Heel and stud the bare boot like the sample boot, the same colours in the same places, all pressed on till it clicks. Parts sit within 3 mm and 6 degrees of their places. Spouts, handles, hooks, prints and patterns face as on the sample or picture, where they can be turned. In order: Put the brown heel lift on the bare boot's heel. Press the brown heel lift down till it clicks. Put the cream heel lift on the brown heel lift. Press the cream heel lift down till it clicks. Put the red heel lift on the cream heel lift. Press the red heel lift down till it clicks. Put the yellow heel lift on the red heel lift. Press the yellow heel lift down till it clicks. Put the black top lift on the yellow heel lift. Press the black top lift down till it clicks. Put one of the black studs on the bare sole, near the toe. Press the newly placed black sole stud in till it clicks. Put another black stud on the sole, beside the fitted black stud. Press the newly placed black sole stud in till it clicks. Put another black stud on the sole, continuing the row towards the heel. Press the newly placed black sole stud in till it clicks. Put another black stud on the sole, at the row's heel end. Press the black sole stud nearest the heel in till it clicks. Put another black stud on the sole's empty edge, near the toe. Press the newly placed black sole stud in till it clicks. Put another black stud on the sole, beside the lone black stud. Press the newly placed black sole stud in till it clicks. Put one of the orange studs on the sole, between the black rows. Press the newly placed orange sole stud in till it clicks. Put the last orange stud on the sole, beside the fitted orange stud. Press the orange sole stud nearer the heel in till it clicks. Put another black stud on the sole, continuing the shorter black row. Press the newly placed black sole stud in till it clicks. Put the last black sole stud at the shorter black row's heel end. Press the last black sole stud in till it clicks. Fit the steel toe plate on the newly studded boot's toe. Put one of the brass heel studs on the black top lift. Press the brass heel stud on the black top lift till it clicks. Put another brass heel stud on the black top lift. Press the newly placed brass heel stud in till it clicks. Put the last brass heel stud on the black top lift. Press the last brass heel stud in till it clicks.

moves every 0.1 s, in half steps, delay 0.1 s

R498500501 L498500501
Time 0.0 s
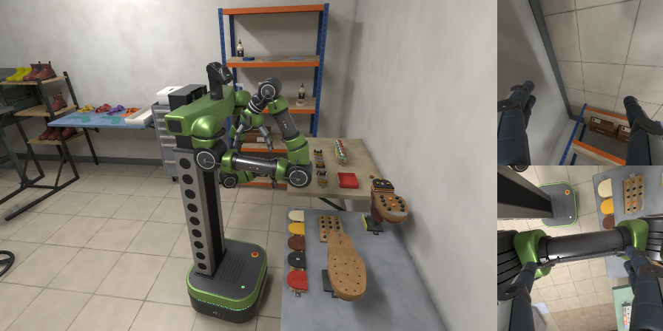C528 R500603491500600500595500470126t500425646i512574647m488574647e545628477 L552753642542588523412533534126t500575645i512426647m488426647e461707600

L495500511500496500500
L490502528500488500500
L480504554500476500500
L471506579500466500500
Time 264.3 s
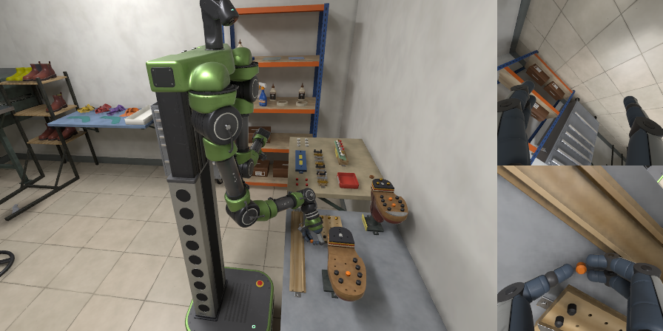C528 R567729481500600500446500584017t500482629i512516631m488516631e488652449 L506698632506588547421533449126t500575645i512426647m488426647e486652534

Rt500505500i500495500
Rt500505500i500495500m500495500
Rt500505500i500495500m500495500
Rt500505500i500495500m500495500
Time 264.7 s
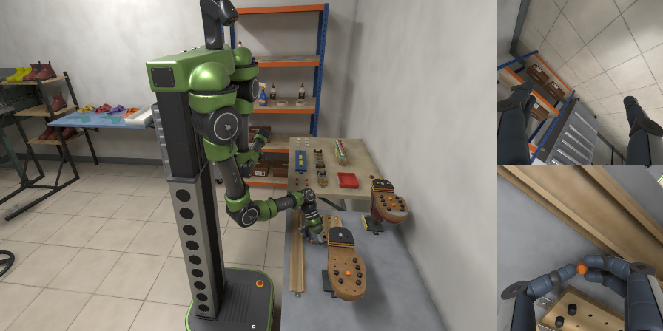C528 R567729481500600500446500584007t500487630i512511631m488511631e488652449 L506698632506588547421533449126t500575645i512426647m488426647e486652534

Rt500499500i500495500m500499500
Rt500501499i500499499m500499499
Rt500503498i500499499m500497498
Ri500500499m500498498
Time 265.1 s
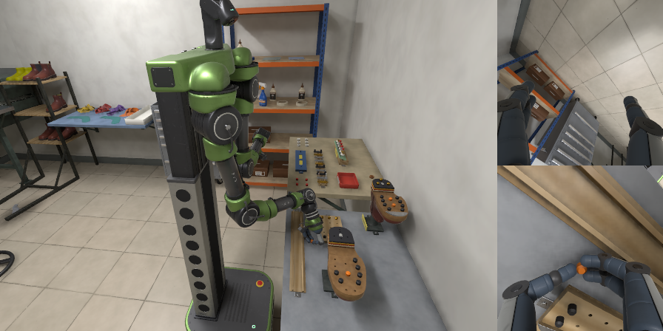C528 R567729481500600500446500584005t500488630i512509631m488510631e488652449 L506698632506588547421533449126t500575645i512426647m488426647e486652534

hold
Ri500499499m500498499
Rt500502499
hold
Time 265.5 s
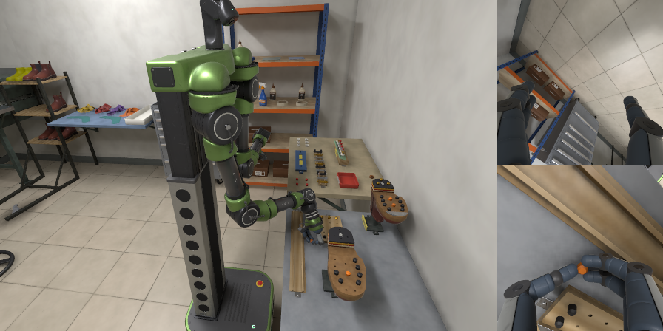C528 R567729481500600500446500584004t500489629i512510631m488510631e488652449 L506698632506588547421533449126t500575645i512426647m488426647e486652534

hold
R497482499
R496462497
R491434486
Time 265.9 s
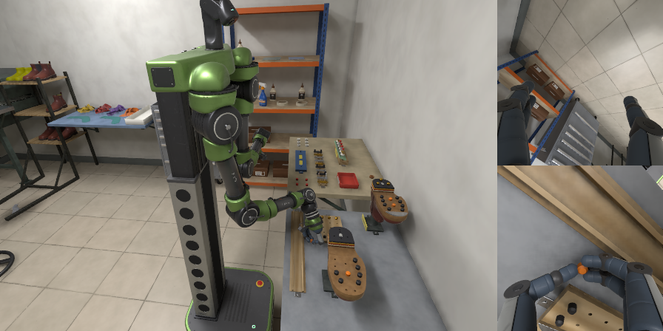C528 R567726481500600500446500584004t500489629i512510631m488510631e487652449 L506698632506588547421533449126t500575645i512426647m488426647e486652534

R485414474
R479394461
R474382455
R472376449i500498499m500497499
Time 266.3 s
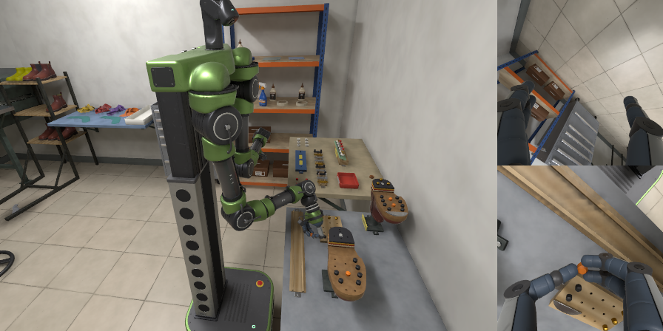C528 R564711476500600501446500584004t500489629i512510631m488510631e482653444 L506698632506588547421533449126t500575645i512426647m488426647e486652534

R470374446
R470374446
R472374445
R471374443
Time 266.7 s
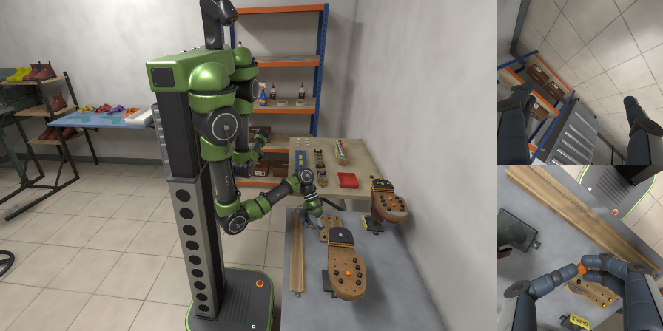C528 R560690467500600501446499584004t500489629i512510631m488510631e476653441 L506698632506588547421533449126t500575645i512426647m488426647e486652534

R472376440
R476382430
R483392417
R495408401
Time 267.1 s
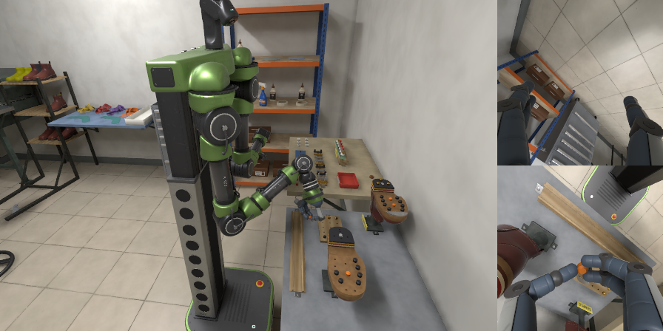C528 R556670456500600501446499584004t500489629i512510631m488510631e476653440 L506698632506588547421533449126t500575645i512426647m488426647e486652534

R505426389
R517450377
R525468371
R532484367
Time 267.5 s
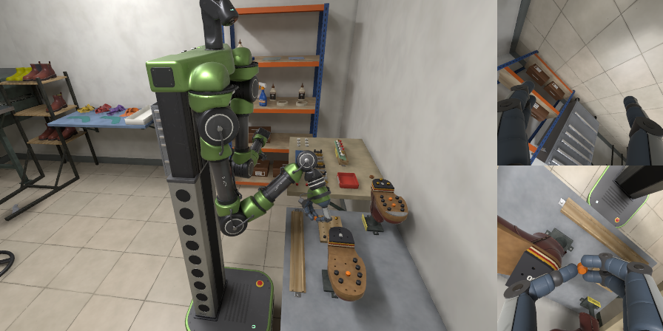C528 R558660437500600501446499584004t500489629i512510631m488510631e479653440 L506698632506588547421533449126t500575645i512426647m488426647e486652534

R536492366
R537498367
R537500372
R533504383
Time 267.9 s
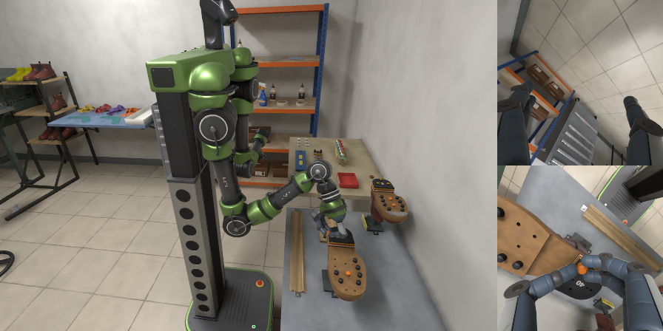C528 R564659415499600501446499584004t500489629i512510631m488510631e485653437 L506698632506588547421533449126t500575645i512426647m488426647e486652534

R530506395
R525510413
R518512431
R511516457
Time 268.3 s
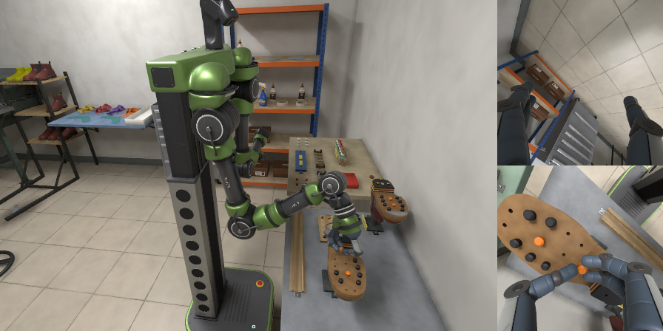C528 R569661400499600501446499584004t500489629i512510631m488510631e490652434 L506698632506588548421533449126t500575645i512426647m488426647e486652534

R503520479
R499518494
hold
hold
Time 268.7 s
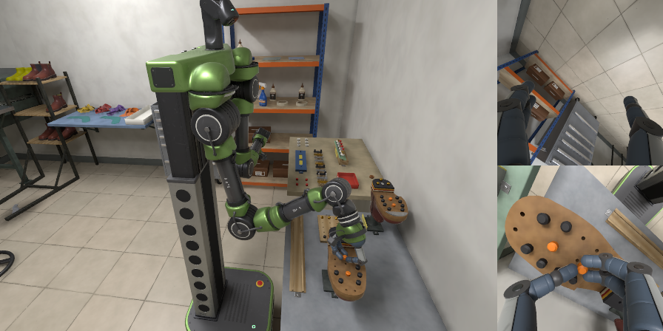C528 R570664397500600501446499584004t500489629i512510631m488510631e489652433 L506698632506588548421533449126t500575645i512426647m488426647e486652534

hold
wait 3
R499504494
R501508488
R503512488
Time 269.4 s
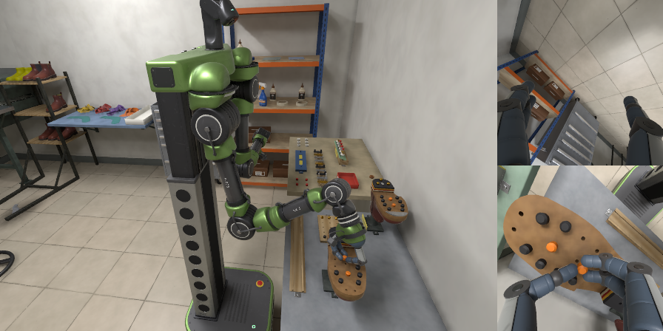C528 R570664397500600500446500584004t500489629i512510631m488510631e489652433 L506698632506588548421533449126t500575645i512426647m488426647e486652534

R501510493
R498508496
R497506499
R497506499
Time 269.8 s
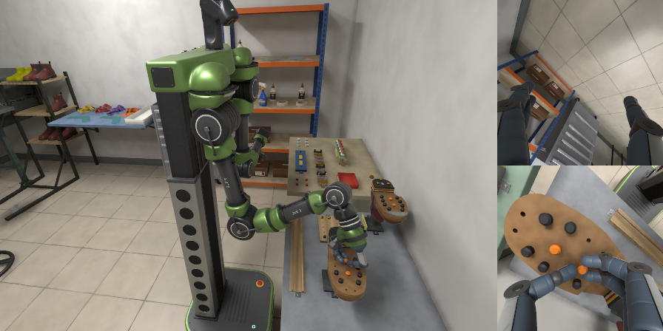C528 R570666395500600500446499584004t500489629i512510631m488510631e489652433 L506698632506588548421533449126t500575645i512426647m488426647e486652534

R498506501
hold
hold
R497502499
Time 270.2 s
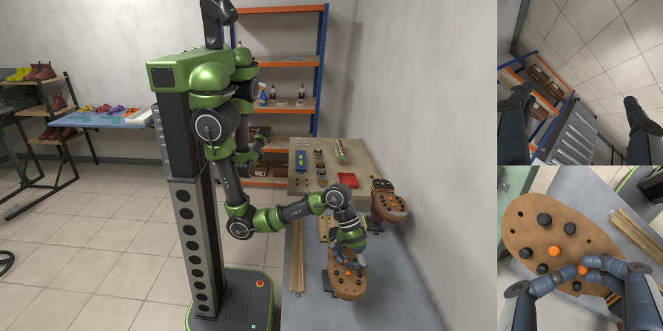C528 R570667395500600500446500584004t500489629i512509630m488510631e489652433 L506698632506588548421533449126t500575645i512426647m488426647e486652534

hold
hold
Ri500499499m500498499
R497504499t500501500i500499500m500499500
Rt500499500i500501500m500501500
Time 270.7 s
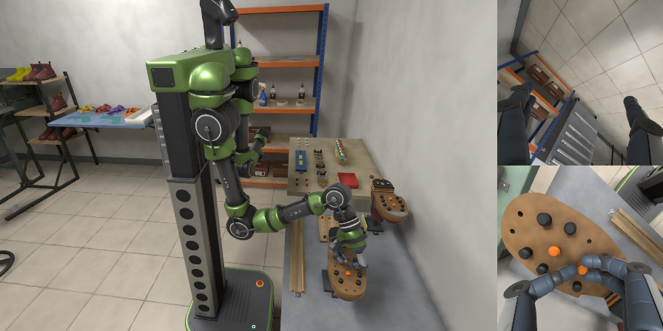C528 R570667395500600500446500584004t500489629i512509630m488510631e489652433 L506698632506588548421533449126t500575645i512426647m488426647e486652534

R498502501t500497500i500502500m500502500
Rt500496500i500504500m500504500
R497500499t500495501i500505500m500505500
R497496499t500494501i500506500m500506500
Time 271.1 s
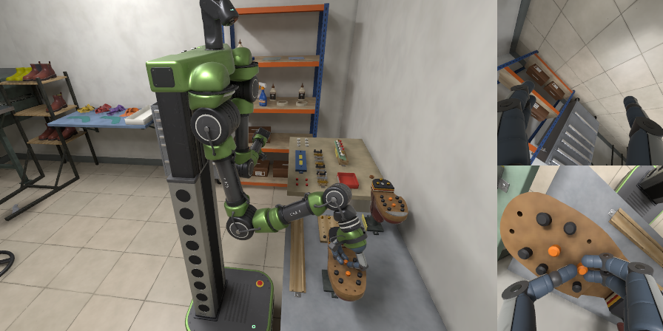C528 R570667395500600500446500584008t500487628i512512630m488512631e489652433 L506698632506588548421533449126t500575645i512426647m488426647e486652534

R496490500t500493501m500506500
R494476507507500506500t500490501i500506500m500506500
R491466513516500510500t500495500i500504500m500503499
R484466523526500517500t500499500m500502500
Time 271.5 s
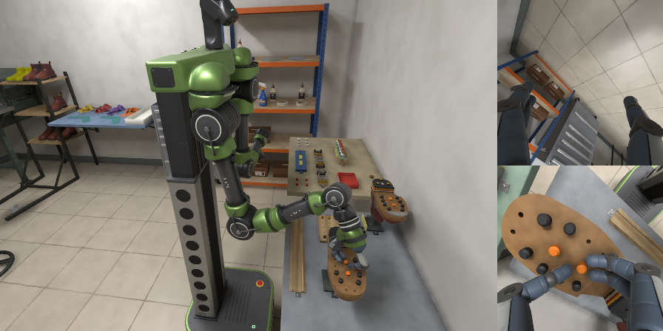C528 R570665396498600502446497584023t500478629i512518630m488519631e491651432 L506698632506588548421533449126t500575645i512426647m488426647e486652534

R480478527531500519500
R484492523527500516500
R490502511519500511500
R495508504510500506500
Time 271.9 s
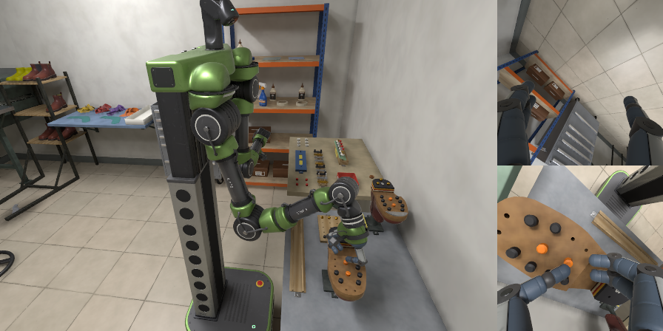C528 R567662400489598517448480583024t500479629i512520631m488520631e496650430 L506698632506588548421533449126t500575645i512426647m488426647e486652534

R497512499
R499520498
R500530496
R502538495
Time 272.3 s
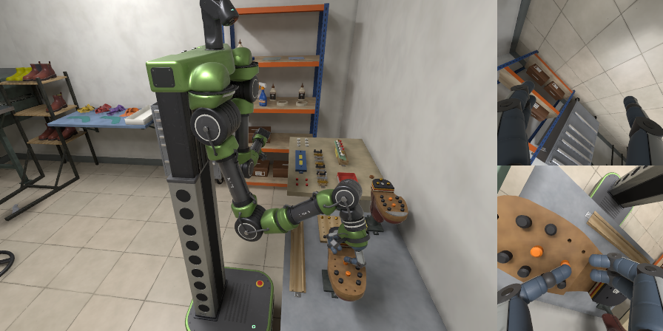C528 R567663400488597520448477582021t500482627i512520631m488520631e496650430 L506698632506588548421533449126t500575645i512426647m488426647e486652534

R500542496t500496504
R499538498t500492507
Rt500489509
Rt500486511
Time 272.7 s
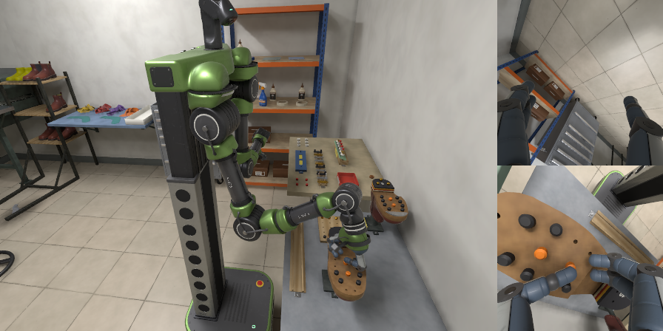C528 R568666399489598519448478582015t500488622i512520631m488520631e496650430 L506698632507588547421533449126t500575645i512426647m488426647e486652534

R494530505504500505500t500483513
Rt500481514
Rt500479515
R494520507t500476515
R492502511t500476515
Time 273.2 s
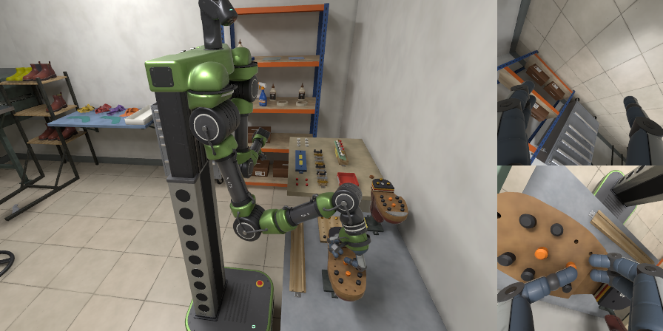C528 R568665399489598519448478582015t500488623i512520631m488520631e496650429 L505699632507588547421533449126t500575645i512426647m488426647e486652534

R490488511496500500500t500476514
R492484511483500492500t500477511
R495480509479500488500t500496503i500499500m500499500
R499472512484500490500t500505497i500498499m500497499
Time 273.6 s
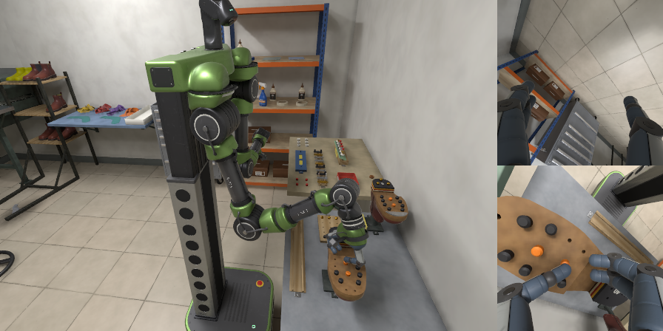C528 R567662401491599514447484583028t500474633i512520631m488520631e494651432 L506698632506588547421533449126t500575645i512426647m488426647e486653534

R504468531t500512494
R509470566496498497500m500498499
R515480601t500502499i500498501m500498500
R521488627496496497500t500501499i500499500m500499500
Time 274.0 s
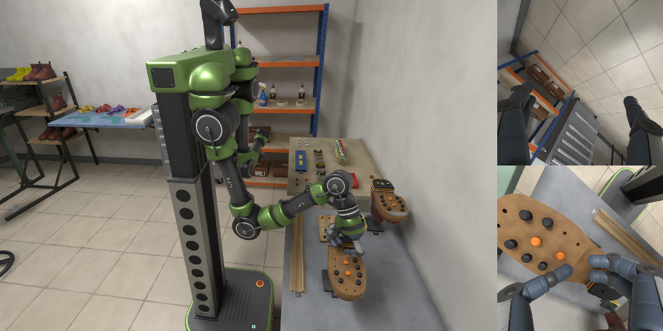C528 R568658407495600508447490584018t500483629i512518630m488518630e494651434 L506698632506588548421533449126t500575645i512426647m488426647e486652534

R522494640t500499501i500499501m500499501
R524498644
R523504642499498498500
R523512642499496498500
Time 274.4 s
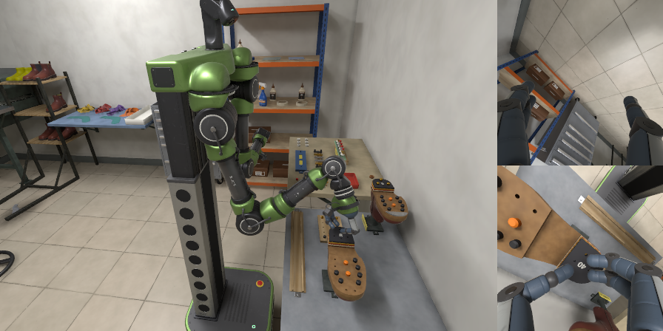C528 R573657430496600506445492583017t500483629i512517631m488517631e496650440 L506698632506588548421533449126t500575645i512426647m488426647e486652534

R521526638499496498500
R521544634498496496500
R518566622
R517588609498498496500
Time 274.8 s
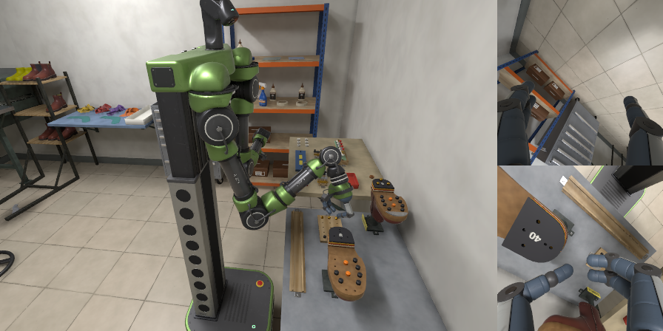C528 R577662452497600504443494582017t500482630i512517631m488516631e497650446 L506698632506588548421533449126t500575645i512426647m488426647e486652534

R513606593499498498500
R511618579499496498500
R510626568499496498500
R508628565498496496500
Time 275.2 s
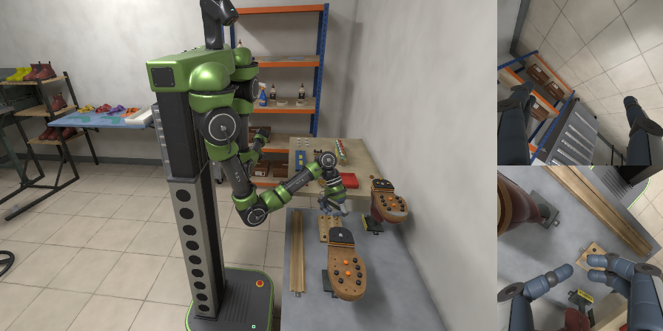C528 R579679468497600503442496581017t500482630i512517631m488516631e495650449 L506698632506588547421533449126t500575645i512426647m488426647e486652534

R509628562498498496500
R509628562498498496500
R508622558498498496500
R506612550
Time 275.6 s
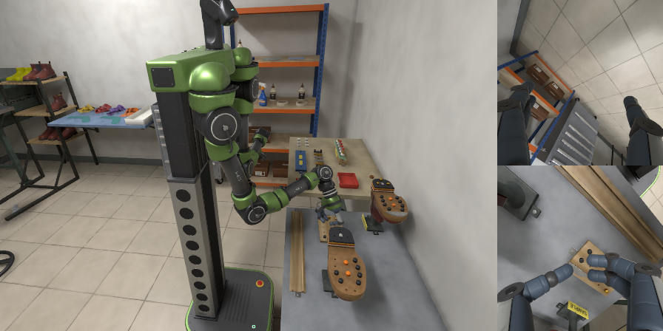C528 R581701479499600501441498581017t500482630i512517631m488516631e496649452 L506698632506588547421533449126t500575645i512426647m488426647e486652534

R504598540499498498500
R503582530499498498500
R500566520499498498500
R500548509
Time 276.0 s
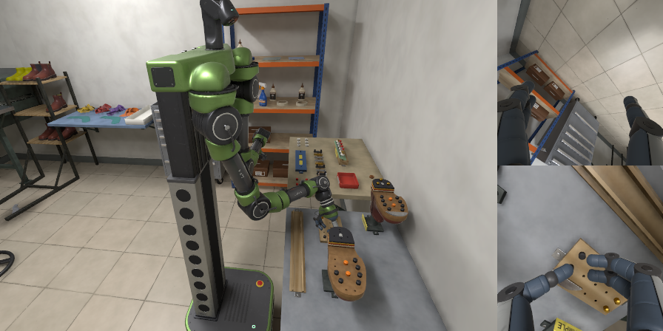C528 R583717485499600500440500580017t500482630i512517631m488516631e500648455 L506698632506588547421533449126t500575645i512426647m488426647e486652534

R497530504
R497516499
hold
hold
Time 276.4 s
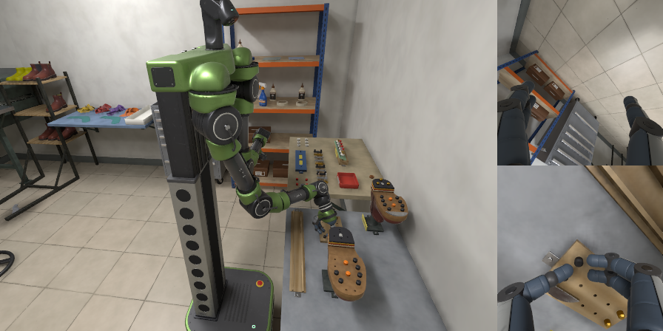C528 R583722486500600500440500580017t500482630i512517631m488516631e500647456 L506698632506588547421533449126t500575645i512426647m488426647e486652534

hold
R502504495
R504512494
R504516494
R500516496t500504500i500496500m500495500
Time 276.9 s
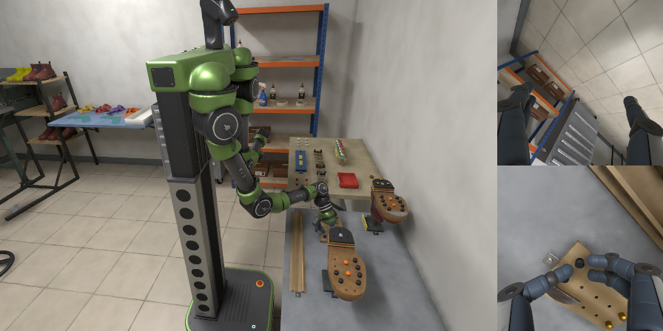C528 R583724486500600500440500580017t500482630i512517631m488516631e501647456 L506698632506588547421533449126t500575645i512426647m488426647e486652534

R498514496t500505500i500495500
R499512498t500505500i500495500m500495500
R499508498t500505500i500495500m500494500
Rt500505500i500495500m500495500
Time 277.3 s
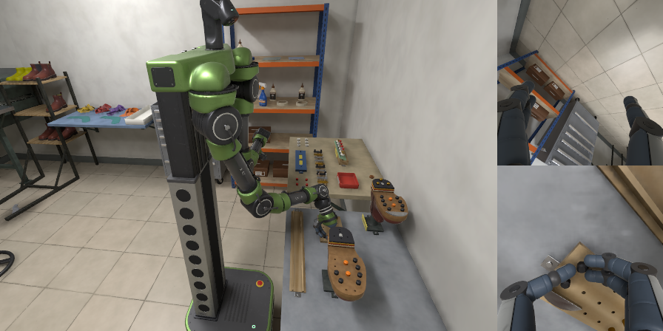C528 R583726486500600500440500580009t500487629i512513631m488512631e502647456 L506698632506588547421533449126t500575645i512426647m488426647e486652534

Rt500500501i500495500m500494500
Rt500500499i500499499m500499499
Rt500501499i500499498m500499498
hold
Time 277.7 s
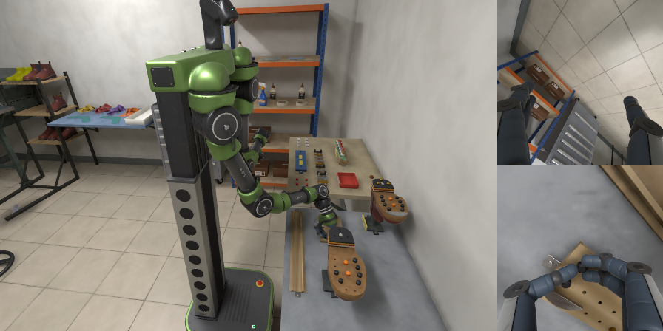C528 R584726486500600500440500580004t500488629i512510631m488509631e502647457 L506698632506588547421533449126t500575645i512426647m488426647e486652534

hold
hold
R496496500
R496490500
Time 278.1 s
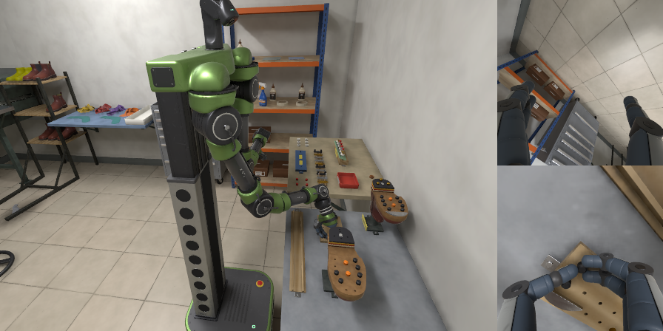C528 R584726485500600500440500580005t500489628i512511630m488510630e502647457 L506698632506588547421533449126t500575645i512426647m488426647e486652534

R496484500
R498482501
R493488503
R491494509
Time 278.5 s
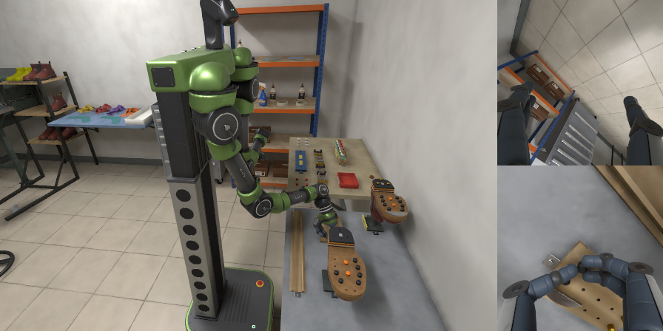C528 R583724486500600500440500580005t500488629i512511630m488510630e501647456 L506698632506588547421533449126t500575645i512426647m488426647e486652534

R492502506
R495506504i500499500
R498508501t500501500m500499500
R497506499t500499500i500501500m500501500
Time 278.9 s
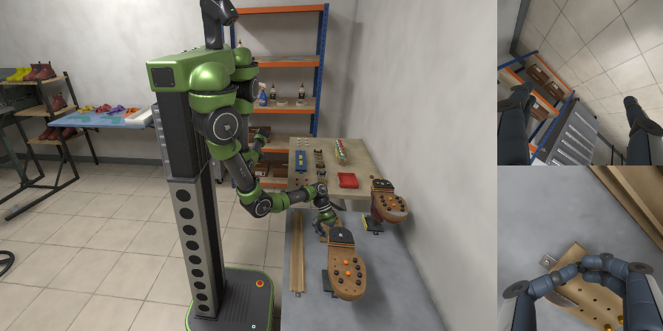C528 R582725487500600500440500580005t500488629i512511630m488510630e501647457 L506698632506588547421533449126t500575645i512426647m488426647e486652534

hold
hold
R499502498t500502500i500499500m500498500
Rt500503499i500498499
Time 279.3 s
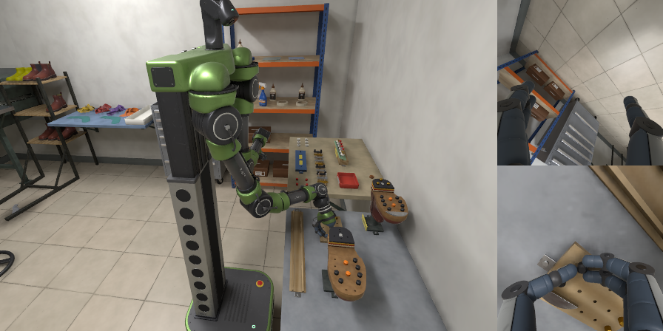C528 R582725487500600500440500580006t500488629i512511630m488510630e501647457 L506698632506588547421533449126t500575645i512426647m488426647e486652534

Rt500502499
hold
Ri500498500m500499499
hold
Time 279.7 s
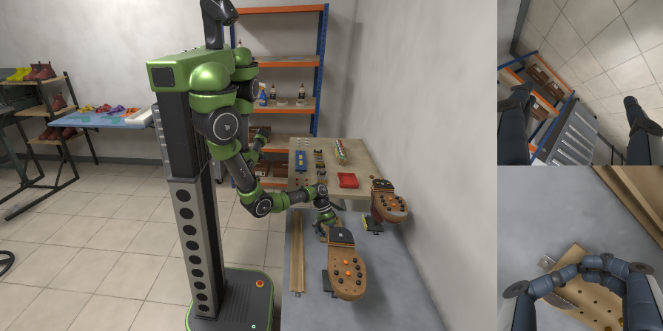C528 R582725487500600500440500580004t500489629i512511630m488509631e501647457 L506698632506588547421533449126t500575645i512426647m488426647e486652534

hold
R496482497
R495462494
R488434484i500498499
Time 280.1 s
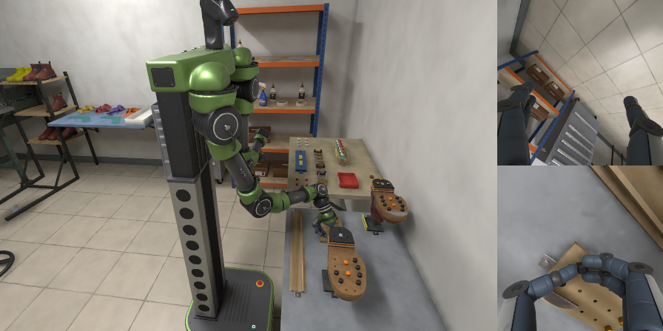C528 R582723487500600500440500580004t500488629i512511631m488509630e500648456 L506698632506588547421533449126t500575645i512426647m488426647e486652534

R476414469
R465396455
R458388445
R454382440
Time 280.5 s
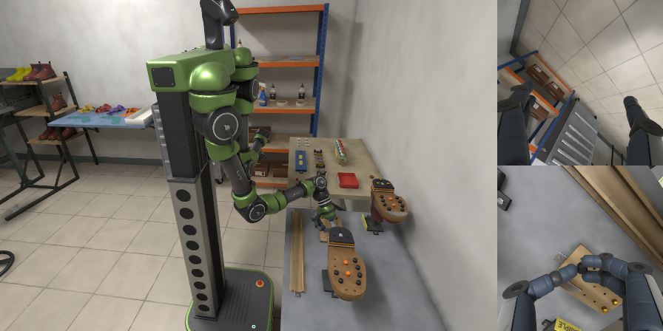C528 R578708481500600500440500580004t500488629i512510631m488509630e493650451 L506698632506588547421533449126t500575645i512426647m488426647e486652534

R452382436
R451380435
R453382434
R452382432
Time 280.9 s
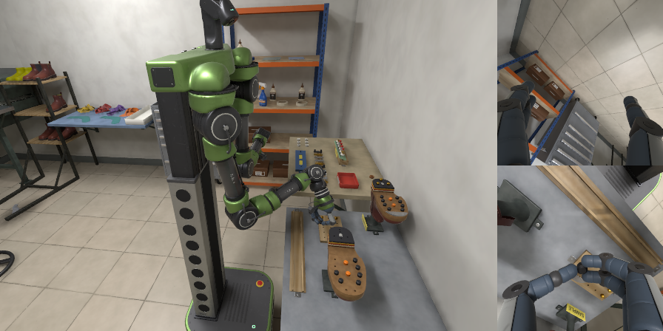C528 R571688470500600500440500580004t500488629i512510631m488509630e485652445 L506698632506588547421533449126t500575645i512426647m488426647e486652534

R451384430
R454390422
R458398411
R466414396
